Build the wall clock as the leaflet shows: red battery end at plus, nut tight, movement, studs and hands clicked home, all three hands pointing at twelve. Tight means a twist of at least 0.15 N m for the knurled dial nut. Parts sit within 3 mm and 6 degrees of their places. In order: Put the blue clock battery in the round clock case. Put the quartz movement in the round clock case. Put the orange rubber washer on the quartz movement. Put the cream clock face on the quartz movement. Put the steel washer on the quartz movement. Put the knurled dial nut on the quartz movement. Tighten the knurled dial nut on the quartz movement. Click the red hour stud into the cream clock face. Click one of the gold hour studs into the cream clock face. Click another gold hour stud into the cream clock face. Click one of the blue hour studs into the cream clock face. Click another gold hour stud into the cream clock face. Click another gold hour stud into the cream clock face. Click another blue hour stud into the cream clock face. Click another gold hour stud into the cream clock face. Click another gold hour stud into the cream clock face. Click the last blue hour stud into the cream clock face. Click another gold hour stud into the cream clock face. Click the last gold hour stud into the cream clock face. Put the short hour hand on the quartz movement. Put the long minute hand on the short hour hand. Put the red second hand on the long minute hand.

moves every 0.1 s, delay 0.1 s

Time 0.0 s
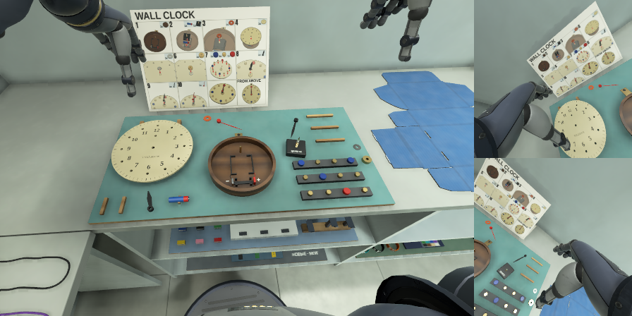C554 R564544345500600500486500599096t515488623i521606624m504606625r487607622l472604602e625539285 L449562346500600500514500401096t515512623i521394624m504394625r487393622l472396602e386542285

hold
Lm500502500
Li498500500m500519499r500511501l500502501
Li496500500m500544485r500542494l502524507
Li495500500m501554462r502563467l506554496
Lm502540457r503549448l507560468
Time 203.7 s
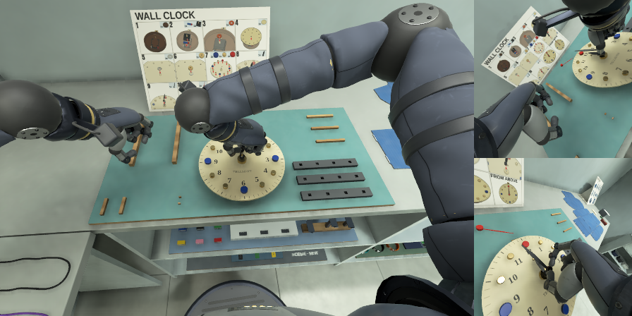C554 R504609333500600501586500550002t520533608i525555608m507545563r490543556l478542551e558538323 L445596324500600500464500407013t517473606i518433608m507457574r490460566l478461559e368542258

hold
R499501497e499498500
Re499498500
hold
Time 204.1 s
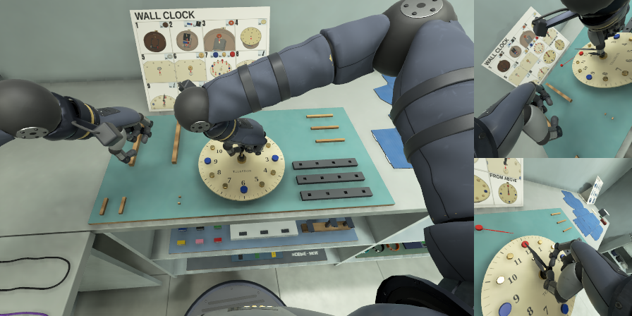C554 R504609333500600501586500550002t521533608i525555608m507545563r490543556l478542551e557536323 L445596324500600500464500407013t517473606i518433608m507457574r490460566l478461559e368542258

hold
R498501498
R496500500
R496498500
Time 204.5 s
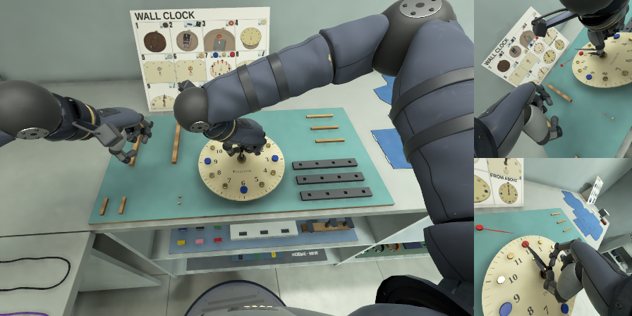C554 R504609333500600501586500550002t521533608i525555608m507545563r490543556l478542551e556535323 L445596324500600500464500407013t517473606i518433608m507457574r490460566l478461559e368542258

R498496501i496490493r500501500
R500496501t500508495i495493496
Rt499506496i494495497
Rt500506496
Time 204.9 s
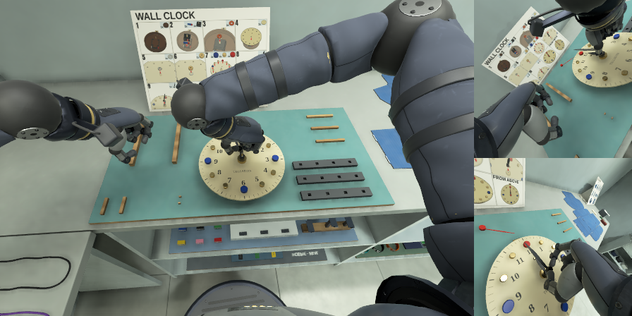C554 R503608333500600500586500551002t520533608i521555608m507545563r490543556l478542551e556535323 L445596324500600500464500407013t517473606i518433608m507457574r490460566l478461559e368542258

Ri500496498
hold
Ri501495497
Rt500506496
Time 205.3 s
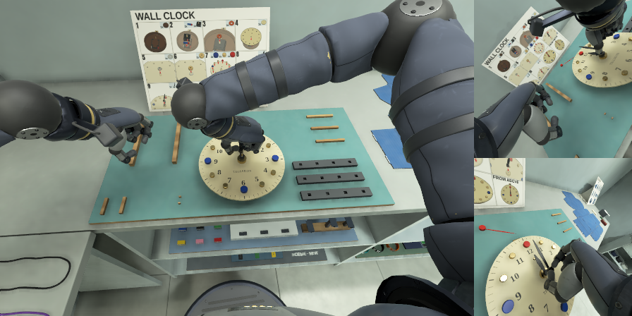C554 R503608333500600500586500551002t520533607i518556609m507545563r490543556l478542551e556535323 L445596324500600500464500407013t517473606i518433608m507457574r490460566l478461559e368542258

Ri501494496
R500500500
Ri501493496
R501500499t499507497
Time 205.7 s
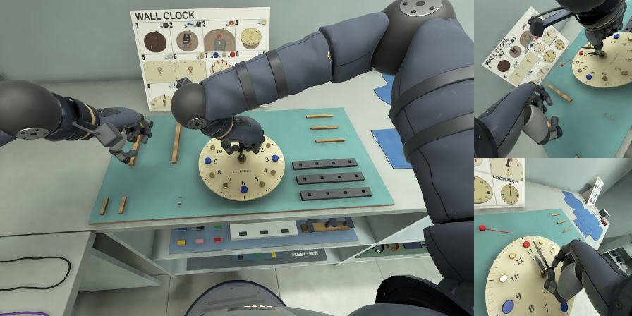C554 R503608333500600500586500551002t520534606i518557609m507545563r490543556l478542551e556535323 L445596324500600500464500407013t517473606i518433608m507457574r490460566l478461559e368542258

R503501498500499500500
R504502498
R502503499t500507496i502492495
R500505500
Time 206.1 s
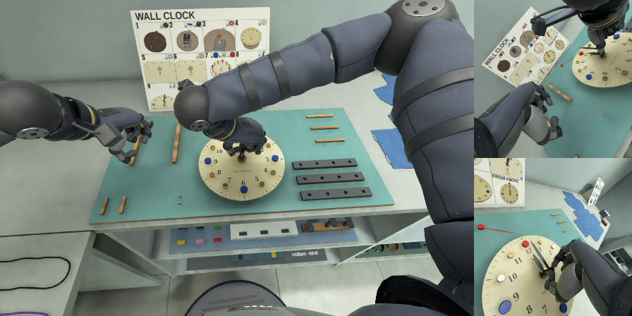C554 R504609333500600500586500551002t519533607i518557609m507545563r490543556l478542551e557535323 L445596324500600500464500407013t517473606i518433608m507457574r490460566l478461559e368542258

R500506500t500508496
R500506500i501491495
R500506500
R500505499
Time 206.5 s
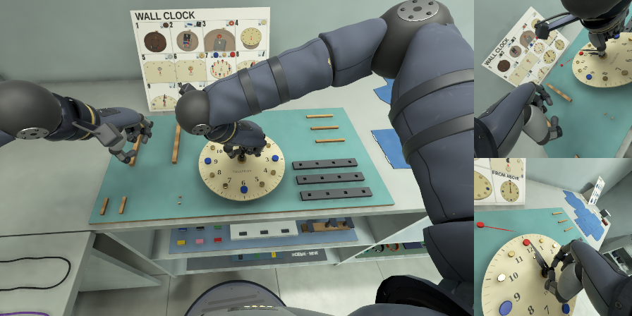C554 R504611333500600500586500551002t519533607i518557609m507545563r490543556l478542551e557536323 L445596324500600500464500407013t517473606i518433608m507457574r490460566l478461559e368542258

Rt501510495i502490494
hold
hold
hold
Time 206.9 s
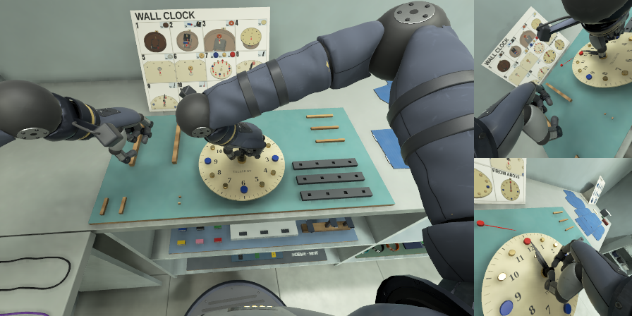C554 R504612333500600500586500551002t519533607i518557609m507545563r490543556l478542551e557537323 L445596324500600500464500407013t517473606i518433608m507457574r490460566l478461559e368542258

hold
R500501500t500512493i503488492
R500502500t501518489i504483488l500500501
Rt501519488i504482487
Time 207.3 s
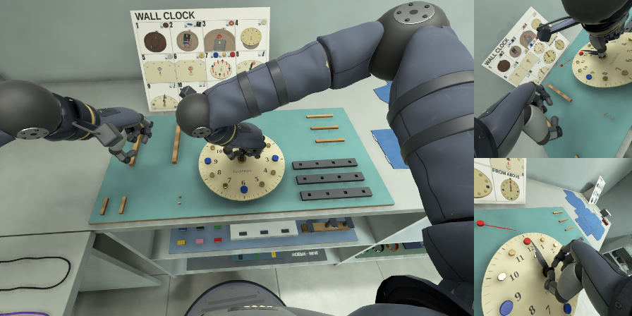C554 R504612333500600500586500551002t519533607i518557609m507545563r490543556l478542551e557537323 L445596324500600500464500407013t517473606i518433608m507457574r490460566l478461559e368542258

Rt501520487i504480486
hold
Rt501521488i504480486l501500500
hold
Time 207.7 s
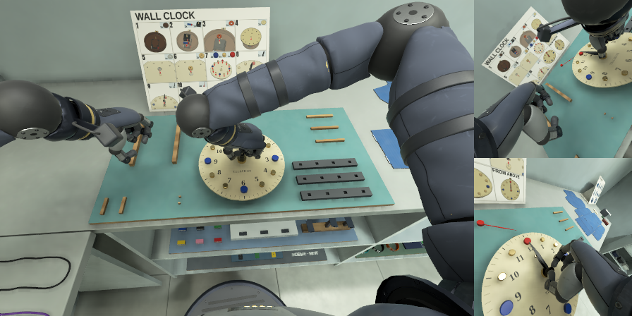C554 R504612333500600500586500551002t519534607i519557609m507545563r490543556l478542551e556537323 L445596324500600500464500407013t517473606i518433608m507457574r490460566l478461559e368542258

hold
R501502500500504500500
R501502500500507500500
R500502500500505500500
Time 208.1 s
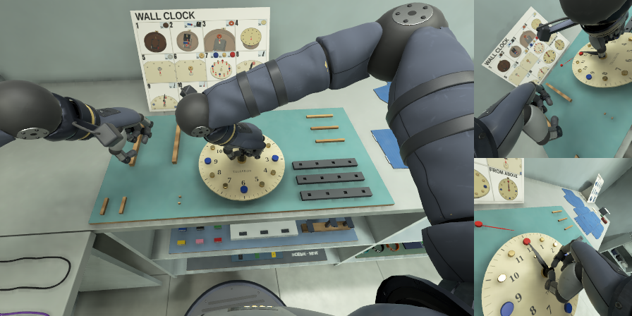C553 R504612333500600500588500548002t518534607i519556609m507545563r490543556l478542551e556538323 L445596324500600500464500407013t517473606i518433608m507457574r490460566l478461559e368542258

hold
hold
hold
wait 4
R500502499500505500500
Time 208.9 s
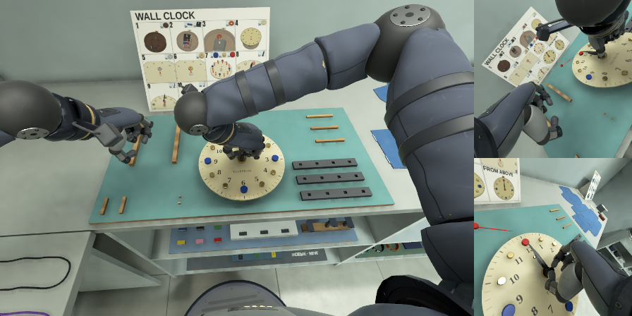C553 R504612333500600500589500546002t518534607i519556609m507545563r490543556l478542551e556538323 L445596324500600500464500407013t517473606i518433608m507457574r490460566l478461559e368542258

R500502499500508500500
R500503500500506500500
R500504500
hold
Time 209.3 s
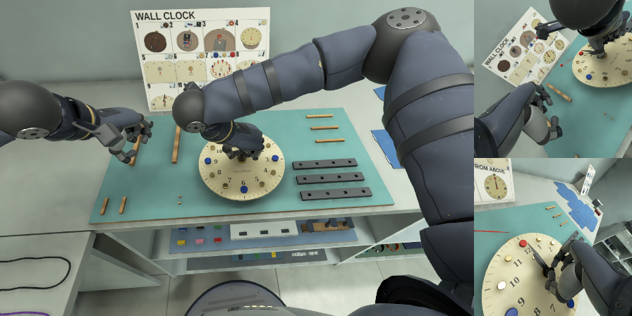C553 R504612333500600501592500538002t518534607i519556609m507545563r490543556l478542551e555539324 L445596324500600500464500407013t517473606i518433608m507457574r490460566l478461559e368542258

hold
hold
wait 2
R500508500
R500512500
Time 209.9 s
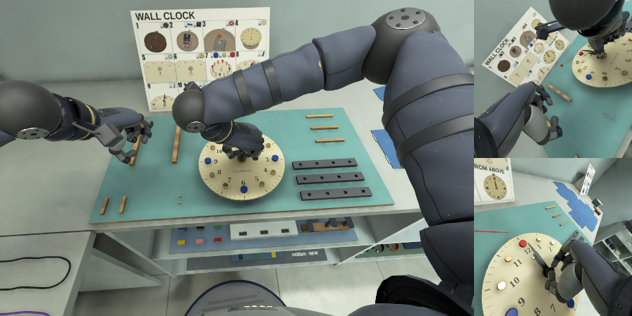C553 R504613333500600501592500538002t518534607i519557609m507545563r490543556l478542551e555539324 L445596324500600500464500407013t517473606i518433608m507457574r490460566l478461559e368542258

R500512500
hold
hold
R501504500t501511495i502489494e499499500 Lt500502500i499498500
R501498500t500500501i500499500e499495499 L502501504500501500500
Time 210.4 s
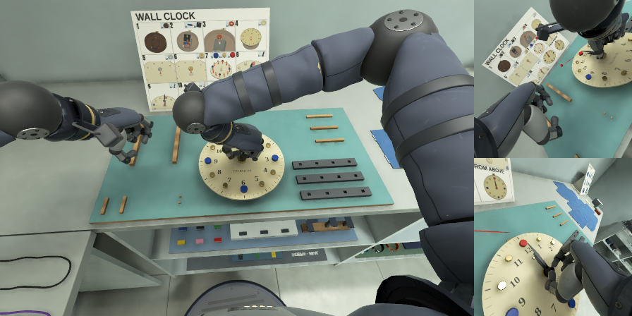C553 R504613333499600501592500538002t518534606i519557608m507545563r490543556l478542551e555540324 L445596324500600500464500407013t517473606i518433608m507457574r490460566l478461559e368542259

R500497500t500499500i500501500 L509505513500506500500t500502500
R501495500500499500500t500497500i500503500 L517510523500511500500
R505485500500495500500t500495500i499506500m500500501e504479496 L525514533500516500500
R512477500500489500500t499493500i498510500m500499505r500500503l500500503e512465492 L530517541500519500500
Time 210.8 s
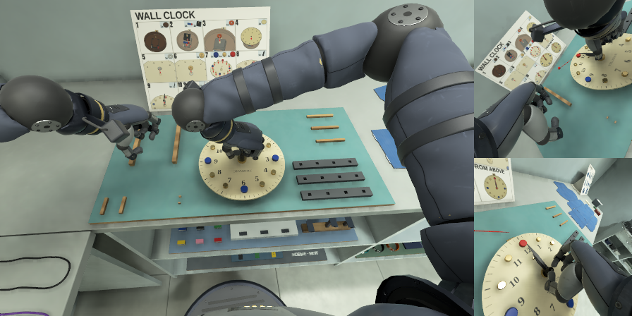C554 R504611333500600500592500539004t518532607i519558608m507545563r490543556l478542551e555538323 L449598329500600500456500410016t517475606i517431608m507457574r490460566l478461559e371542264

R523478500500480500500t499496499m500498507r500498506l500499504e525459487 L533519545500521500500
R532486499500473500500i499504499m500499507r500497507l501497504e540469486 L534520546500522500500
R537491499499471500500m500500506r500498505l501498504e551482485 L534520546501522499500
R538494500499470500500r500500502l500499504e560496484 L534519546501522499500
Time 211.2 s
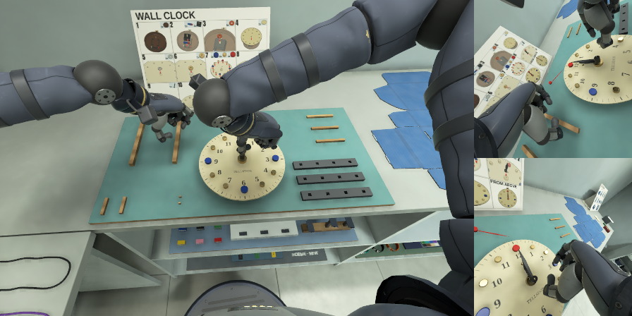C554 R513604333500600501578500563013t517526606i517567608m507543569r490541562l478540555e566523319 L463606348499600499431499427016t517475606i517431608m507457574r490460566l478461559e384545283

R538494500500470500500m500500503r500500502e565502478 L533520545501521500500
R537494499500470500500l500500502 L531519544501520500500
R537494499500470500500 L528517539501518500500
R537495499501470500500r500500501 L524515533501516500500
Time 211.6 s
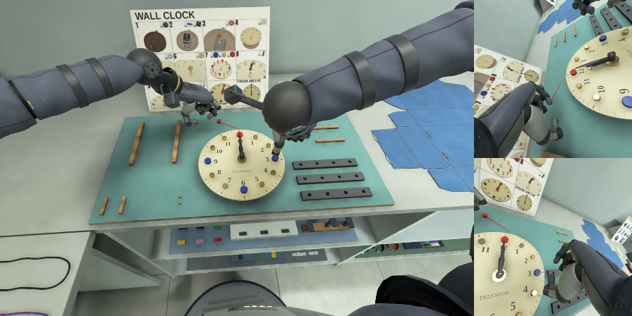C554 R527601332500600500548501588013t517527606i517567608m507543574r490541565l478539559e593522309 L475613365500600499414499449016t517475606i517431608m507457574r490460566l478461559e403555298

R537495498501470500500 L518516524501512500500
R537494498500470500500e562537439 L512517515501508500500
R537494499500470499500e554544435 L506511507501504500500
R538495499500470499500 L501505503
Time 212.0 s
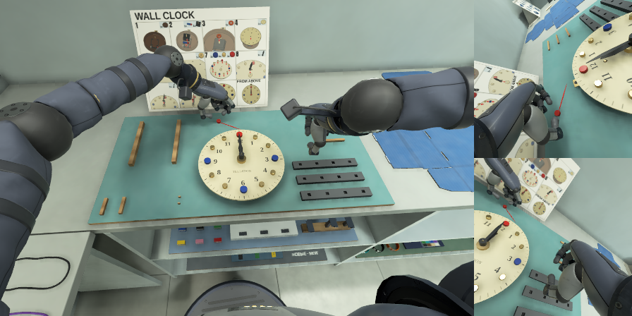C554 R545598332499600500499500600013t517527606i517567608m507543574r490541566l478539560e622533286 L484621378500600499405500470016t517475606i517431608m507457574r490460566l478461559e423564306

R537494500500470500500 L499501501
R533494500500472500500 L500500500500500500500
R521497500501482500500
R508499500
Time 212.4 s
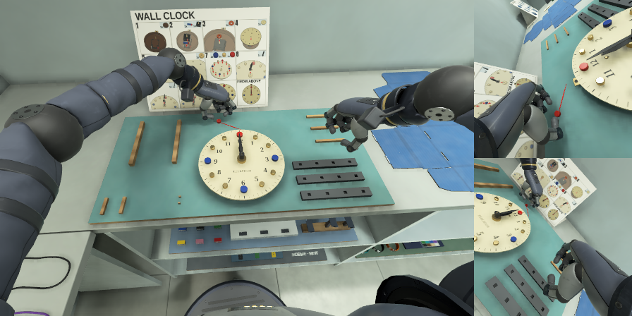C553 R560596332500600499457500590013t517527606i517567608m507543574r490541566l478539560e635549262 L485623379500600500404500471016t517475606i517431608m507457574r490460566l478461559e425565306

hold
hold
hold
hold
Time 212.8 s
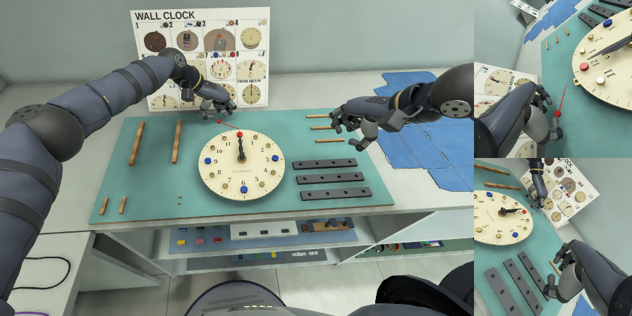C554 R563596332500600500452500588013t517527606i517567608m507543574r490541566l478539560e636551259 L485623379500600500404500471016t517475606i517431608m507457574r490460566l478461559e425565306

L500500500
hold
L499504501t501495500i501505500
R500500500500499500500 L500510502
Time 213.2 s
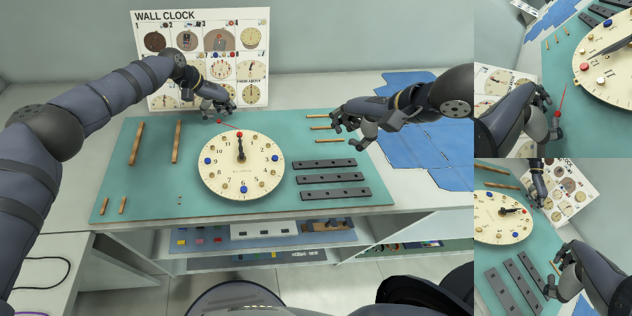C554 R563596332500600500452500588013t517527606i517567608m507543574r490541566l478539560e636551259 L485623379500600500404500471016t517475606i517431608m507457574r490460566l478461559e425565306

L500513502i500505500
L500512502t500498500i501505500
L500508501i501505500
Lt500498500i501505500
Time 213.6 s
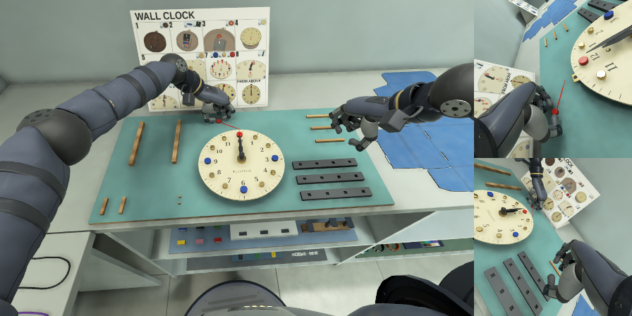C554 R563596332500600500451500587013t517527606i517567608m507543574r490541566l478539560e636551259 L485627380500600500404500471008t518470607i518437608m507457574r490460566l478461559e427567306

Lt500497500i500505500
Lt500496500i500505500
Lt500499499i500502499
Lt500496497i501505496m500500498r500500498l501500499
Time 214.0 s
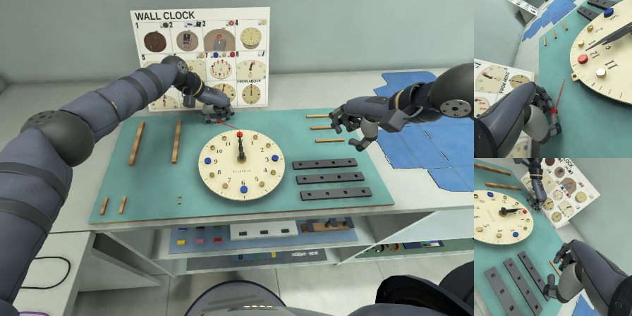C554 R563596332500600500451500587013t517527606i517567608m507543574r490541566l478539560e636551259 L485628380500600500404500471003t518468607i518443609m507457574r490460566l478461559e428568306

Lt501491495i502508494m500500497r500500497l501500497
Lt501490495i502509494m500500497r500500497
Lt501490495i502512494m500500497r500500497l501500497
Lm500500497r500500497
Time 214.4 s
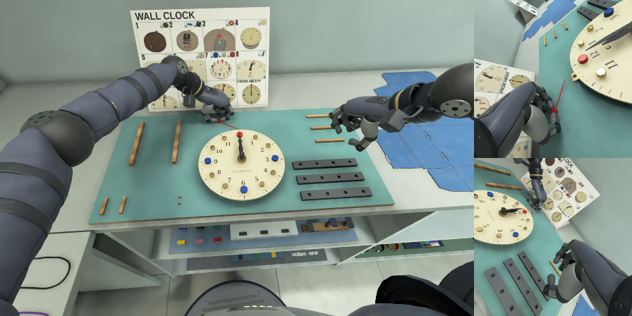C554 R563596332500600500451500587013t517527606i517567608m507543574r490541566l478539560e636551259 L485628380500600500404500471002t518466606i519442608m507457571r490460563l479461557e428568306

L500495499500498499500m500500497r500500497l500500498
L500486499500496499500m500500497r500500497l500500498
L501479496500489500500e480482498
L503477490500479501500m500500497r500499497l500499498e470472495
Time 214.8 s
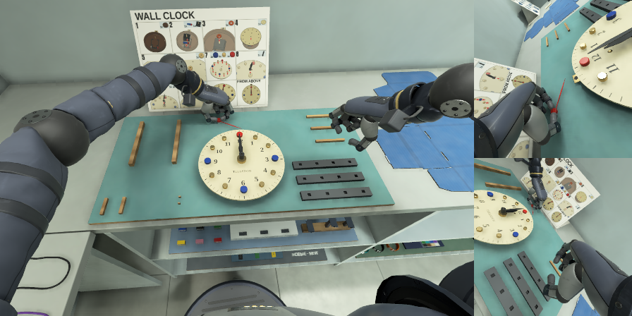C554 R563596332500600500451500587013t517527606i517567608m507543574r490541566l478539560e636551259 L485627380500600500405500469002t518466606i518443609m507457568r490460560l479461554e425566306

L505480484500473500500
L507486479500472499500
L508490478500473499500i503512493m500499498r500499499l500499499
L509493477499474499500e494471497
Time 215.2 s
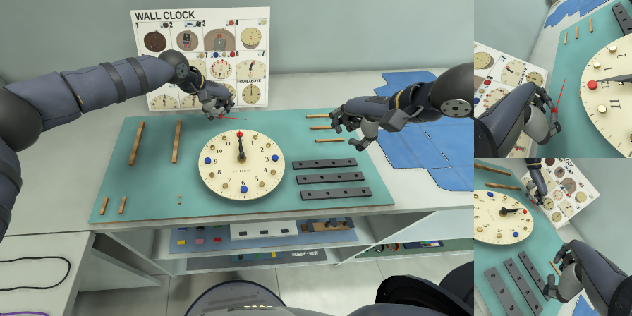C554 R563596332500600500451500587013t517527606i517567608m507543574r490541566l478539560e636551259 L487617374500600500422500437002t518466606i518443609m507457564r490459557l479460552e414553304

L509495478499474500500e498483498
L509495477499472500500r499499499l500499499e502490500
L510494476500470500500e508489502
L510493475500469500500t504490495i494510493m500499500r500498499
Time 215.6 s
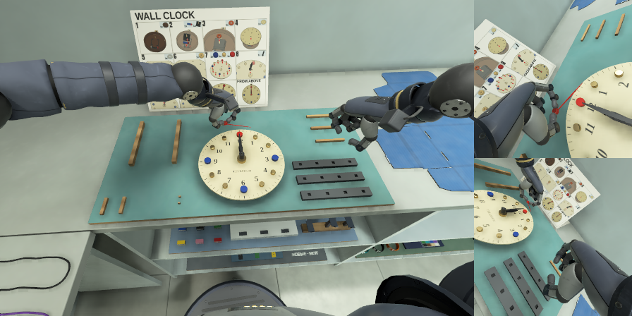C554 R563596332500600500451500587013t517527606i517567608m507543574r490541566l478539560e636551259 L491615364500600500452500412001t516466606i527445608m507456563r490458556l478458551e412545303

L510493474500468500500
L510493474500468500500i494511492r500499500
L510494474500469500500e529495508
L510495474499469500500t505490494e530493507
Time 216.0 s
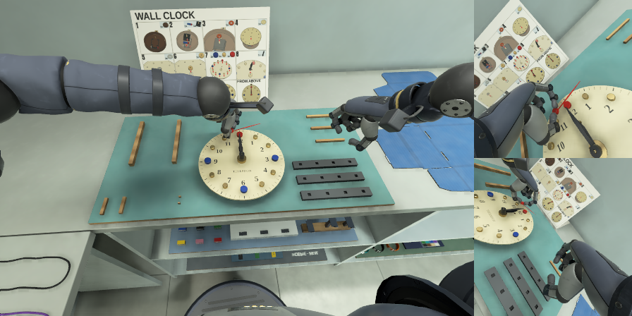C554 R563596332500600500451500587013t517527606i517567608m507543574r490541566l478539560e636551259 L495612353500600501497501400001t516466607i525444609m507455563r490457556l478458551e419542305

L510494474499469500500i501510493
L510494474499469501500t502492496i501506496l500500501
L510495474499469501500t500496498i500503498m500501502r500501501l501501502
L509497475498471501500t500497498m500501503r500501503l501501503
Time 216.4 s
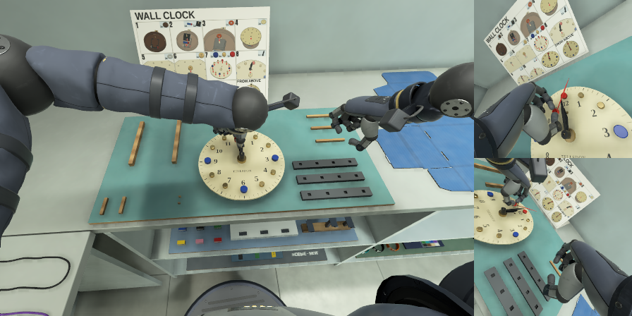C554 R563596332500600500451500587013t517527606i517567608m507543574r490541566l478539560e636551259 L499609343501600501536501407002t520466607i519445608m507455563r490457556l478458551e432540307

L508500477498474500500m500501504r500501503l501501503e526518504
L506500485499483500500t500496497e517519503
Re500501501 L502501494t500495497i501505497
L500501498499498500500
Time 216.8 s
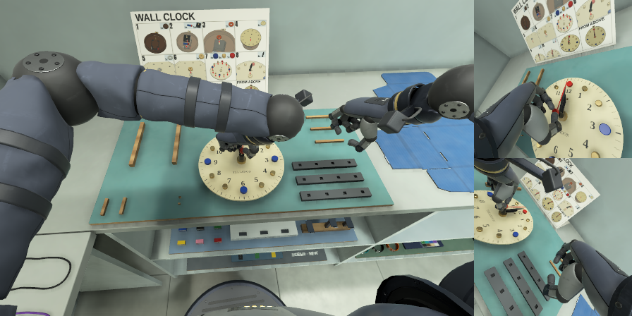C554 R563597332500600500451500587013t517527606i517567608m507543574r490541566l478539560e636551259 L502610333500600501571500429001t520466607i519444608m507456567r490458559l479459554e441547309

Lt499494497i501506497m500500499l500500499
Lt500493496i502507496r500500499
hold
Lt500492496i501508495m500500499r500500499l500500499
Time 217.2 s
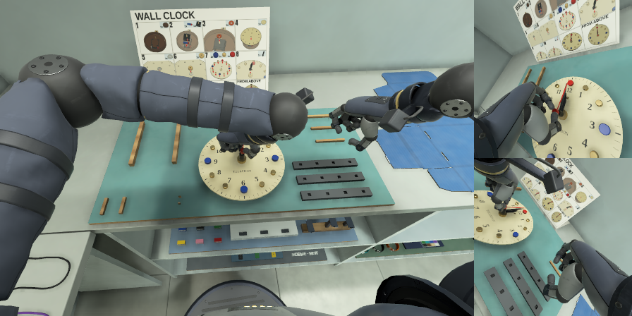C554 R563596332500600500451500587013t517527606i517567608m507543574r490541566l478539560e636551259 L503609332500600500572500430001t519466606i519444608m507456566r490458559l478459553e442547309

hold
Lt500491495i501510494m500499498r500499498l500499499
L499500500500502500500
L498500501500504500500
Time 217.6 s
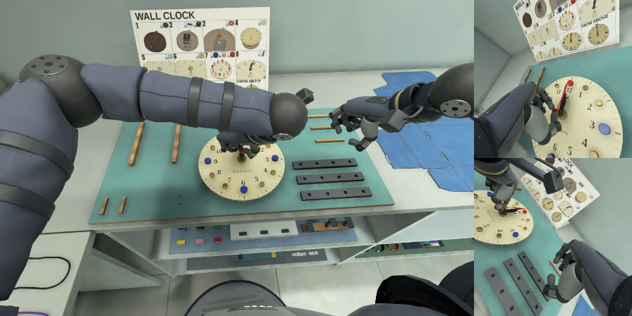C554 R563596332500600500451500587013t517527606i517567608m507543574r490541566l478539560e636551259 L503609332500600500572500430001t519466606i518444608m507456565r490458558l478459552e442547309

L497502501500504500500e493506500
L498504500e496514501
Re500499501 L500504500
L501504500m500500499r500500499l500500499
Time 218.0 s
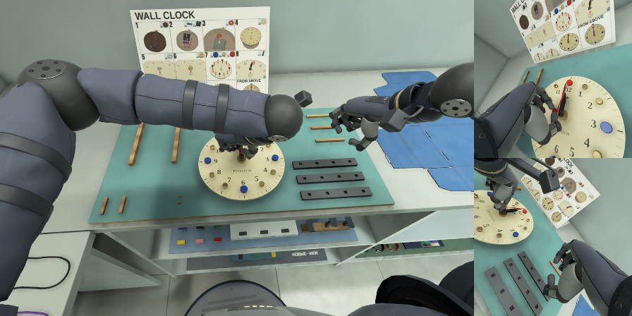C554 R563596332500600500451500587013t517527606i517567608m507543574r490541566l478539560e636550259 L502609333500600500568500427001t519466606i518444608m507455564r490457557l478458552e440550309

hold
hold
hold
hold
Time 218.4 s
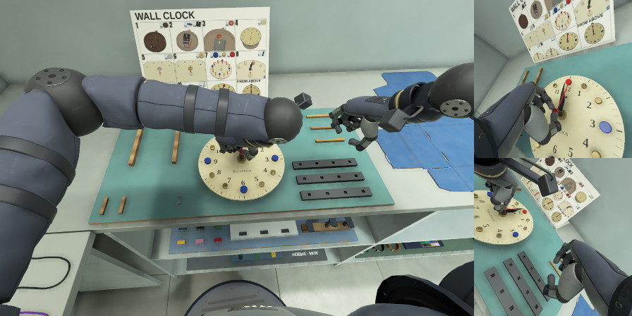C554 R563596332500600500451500587013t517527606i517567608m507543574r490541566l478539560e636551259 L502611333500600500568500427001t519466606i518444608m507455563r490457556l478458551e440552309

L499501500t500489494i503513491l501500500
L500502500t500484491i504516488
L500503500i504517488
hold
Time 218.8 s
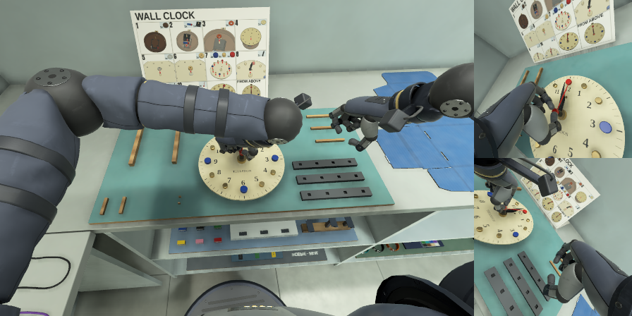C553 R563596332500600500451500587013t517527606i517567608m507543574r490541566l478539560e636551259 L502611333500600500569500427001t519466606i518444608m507455563r490457556l478458551e440552309

Lt500483491i504518487
Lt500482490i504518486
hold
hold
hold
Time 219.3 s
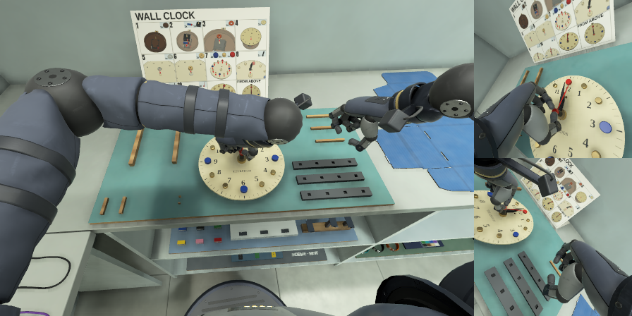C553 R563596332500600500451500587013t517527606i517567608m507543574r490541566l478539560e636551259 L502611333500600500569500427001t519465606i519444608m507455563r490457556l478458551e440552309

L500503500500494500500
L500503499500488500500
L500503499499486500500e510502501
L500503499499487500500
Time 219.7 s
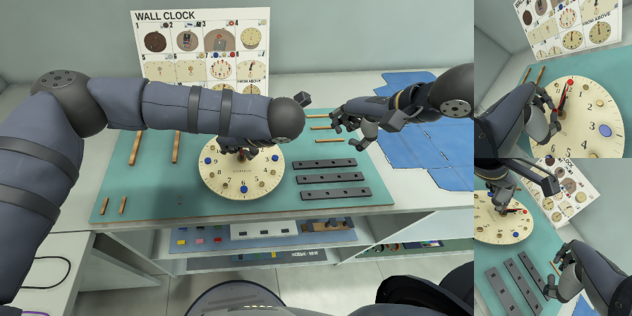C553 R563596332500600500451500587013t517527606i517567608m507543574r490541566l478539560e636551259 L502611333501600500574500433001t519465606i519444608m507455563r490457556l478458551e442553309

hold
L499504500500497500500
hold
hold
